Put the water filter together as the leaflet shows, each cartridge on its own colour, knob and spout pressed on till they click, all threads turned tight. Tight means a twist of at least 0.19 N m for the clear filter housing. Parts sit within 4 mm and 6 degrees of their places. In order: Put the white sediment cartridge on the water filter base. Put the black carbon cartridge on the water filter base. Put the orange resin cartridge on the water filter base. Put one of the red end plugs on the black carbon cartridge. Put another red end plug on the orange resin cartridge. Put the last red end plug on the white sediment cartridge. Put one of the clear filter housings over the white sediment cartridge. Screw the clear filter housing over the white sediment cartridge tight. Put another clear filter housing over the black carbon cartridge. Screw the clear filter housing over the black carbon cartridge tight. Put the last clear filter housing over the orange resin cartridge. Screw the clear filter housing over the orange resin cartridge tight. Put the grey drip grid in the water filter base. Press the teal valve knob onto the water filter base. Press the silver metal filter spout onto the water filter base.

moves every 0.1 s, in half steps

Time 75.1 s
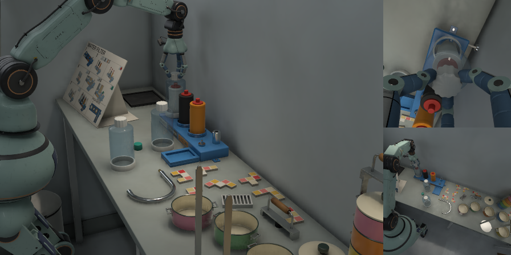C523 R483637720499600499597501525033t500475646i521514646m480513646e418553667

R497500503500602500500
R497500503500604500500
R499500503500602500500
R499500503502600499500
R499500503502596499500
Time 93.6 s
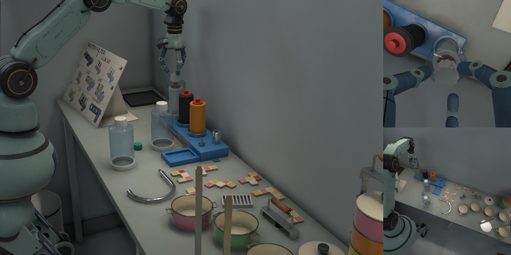C523 R483631720499600500467500594049t500466646i530510646m478522646e418552666

R495466483501484496500i502510501m490496501
R491478471504476492500i500505500
R489482459505470488500
R486486450504466486500i500501500m498499500
R487492445505466484500i500501500
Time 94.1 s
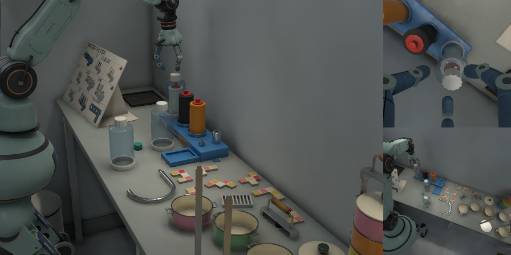C523 R481626710509599505444501583055t500464646i531517646m470518647e410540657

R490498440504466486500
R492500435502466487500
R492502433499466490500
R490504434496464493500
R488508435495464497500
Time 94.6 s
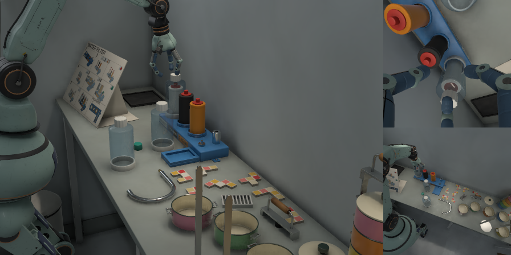C523 R479626695516598510422506563055t500464646i531518646m469518647e401530645

R485510433494464500500
R485512433490464503500
R488516435489466506500
R490520436488466508500
R491518440488466510500
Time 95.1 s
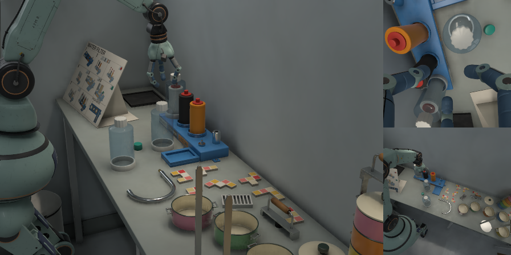C523 R475630676510599507406507533055t500464646i531518646m469518647e399527639

R491518446489466512500
R491518452489468512500
R493520464490472509500
R494520475494476506500
R495514485497486503500
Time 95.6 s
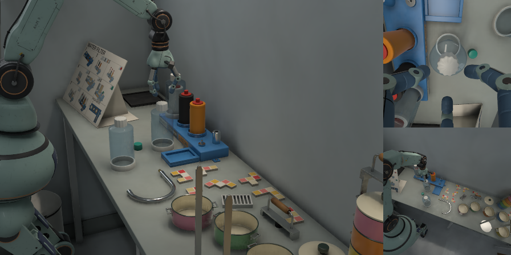C523 R472635664499600501400499503055t500464646i531518646m469518647e402528638

R498504494499496503500
hold
hold
R499530498
R499556498t500505500i496498500m504497500
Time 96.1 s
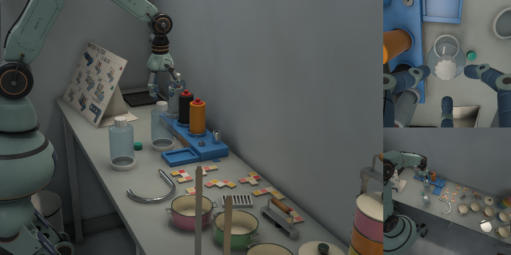C523 R472640664498600500400498503055t500465646i531518646m469518647e403529638

R501560497
R502544499499502498500t500505500i496498500m504498500
R500526500t500505500i496498500m504498500
Rt500505500i496498500m504498500
Rt500505500i496498500m504498500
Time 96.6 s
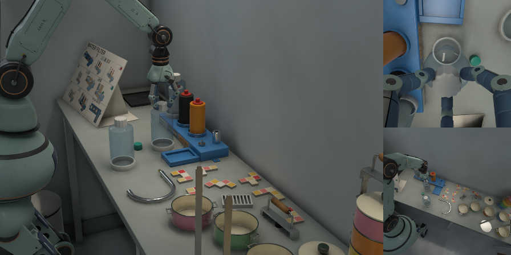C523 R472648664499600500400499504040t500473647i525514646m476514647e408532640

Rt500499500i496498500m504498500
Ri496498500m504498500
Rt500501500i500499500m501500500
Rt500511497i490494496m510494496
R500496500t500519493i480489490m520489489
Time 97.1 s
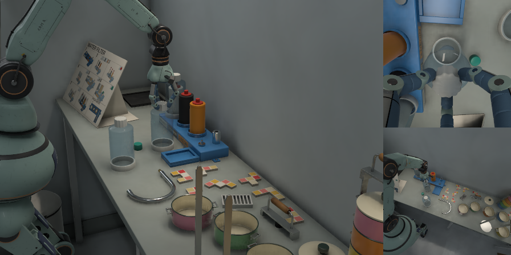C523 R472648664499600500400499504035t500474646i522512646m478513647e408532640

R500478500t500522490i473485484m527485484
R500456500m526485484
R503442503500498500500
R507432508500496500500
R512418517499496498500
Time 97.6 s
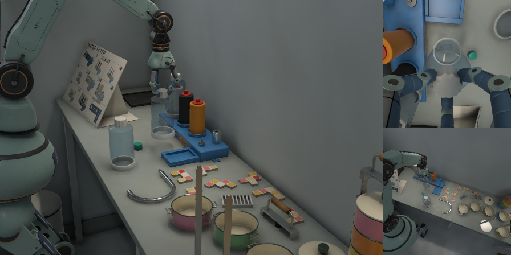C523 R473634665499600500400499502033t500476646i522512646m479512646e403529638

R514406525501494497500
R518402530500492500500
R522404535500492500500
R526410542500494500500
R530412547500492500500
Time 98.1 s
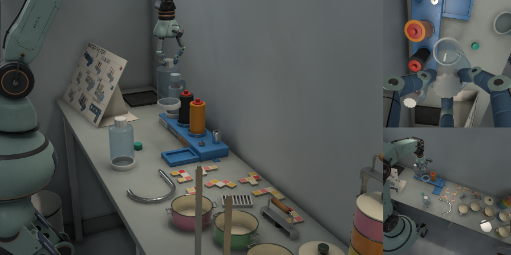C523 R479608675500600500400500495033t500476646i522512646m479512646e400528639

R532420555500492500500i474487485
R536432562500492500500
R544456572500492500500
R551480574501492502500
R549506562501492502500
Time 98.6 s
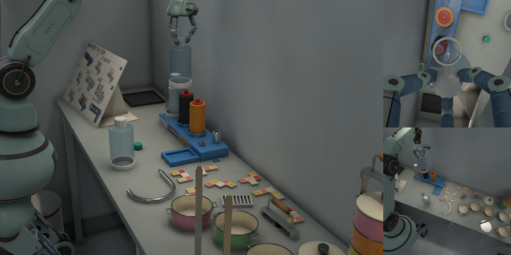C523 R491596693499600500401499487033t500476646i521513646m479512646e413539650

R539520544503494501500
R520514523
hold
hold
hold
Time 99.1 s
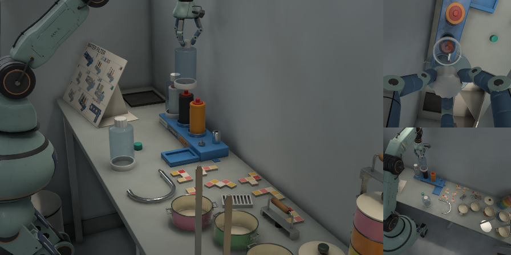C523 R494598697499600501401499485033t500476646i521513646m479512646e420546654

hold
Rm526486485
R500514500
R502538499497500499500
R502558499
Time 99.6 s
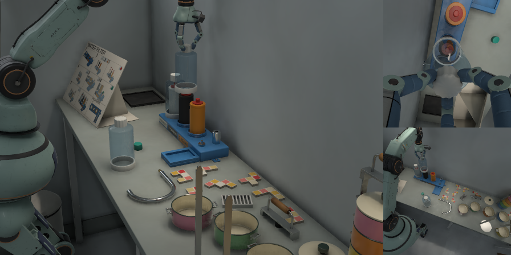C523 R495604697499600500401499485033t500476646i521513646m479513646e419546654

R502568499497500499500
R500572500
R500576500
R500574500
R500574500
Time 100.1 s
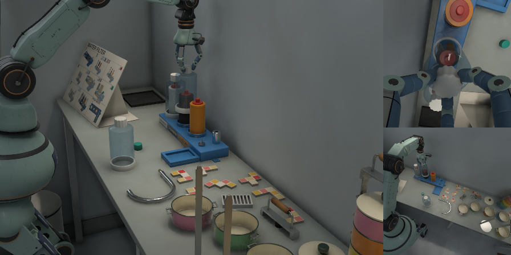C523 R495625697499600499401499486033t500476646i521513646m479513646e420547655

R500562500
R500546500
R500534500
R500526500
R500518500502522499500
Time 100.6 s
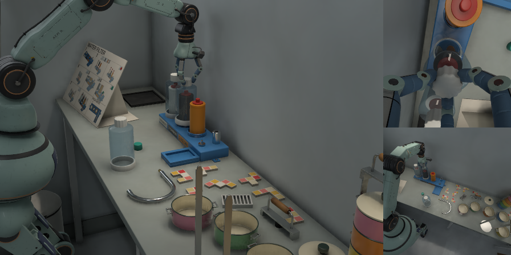C523 R495636697499600499401499488033t500476646i522513646m480513646e422550656

R500506500502562499500
R501502502500592500500i473488485m525485485
R501502502499602498500
R501502502501600497500
R501502502502602499500
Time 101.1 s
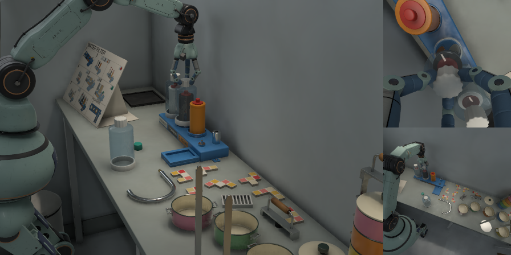C523 R494636696500600499420501559033t500476646i522513646m480514646e422549655

R501502502502602499500
R501502502501604497500
R501502502501604497500i473489486
R503502501502602499500
R503502501502602499500
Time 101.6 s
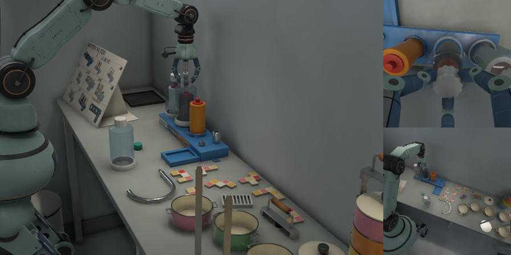C523 R494636696500600499511501599033t500476646i522513646m480513646e422549655

R501502502500602500500
R501502502499602498500
R503502501501602497500i472489485
R503502501501602497500
R503502501502602499500
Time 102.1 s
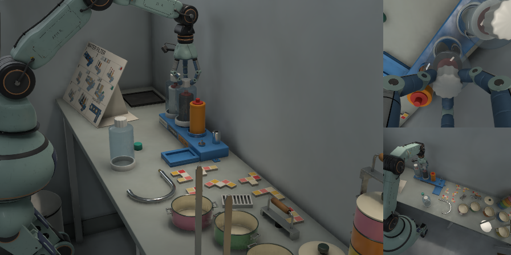C523 R494636696500600499588501548033t500476646i521513646m479513646e422549655

R503502501502602499500
R503502501501602497500m525487486
R503502501499602498500
R503502501499602498500
R503502501501602497500
